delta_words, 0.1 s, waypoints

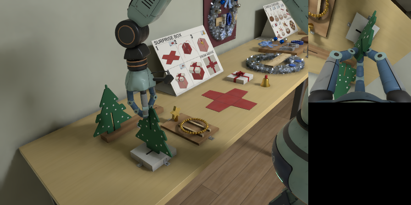R -66 370 652, 2 100 -3, -73 -1 -68, 1, tips 0 -12 146, 5 5 145, -6 5 145. Base. Camera 1309, -5 46 89, 100 10 0

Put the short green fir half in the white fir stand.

R right 1 down 3 tipaway 0 close 1t500498500i501501500m499501500
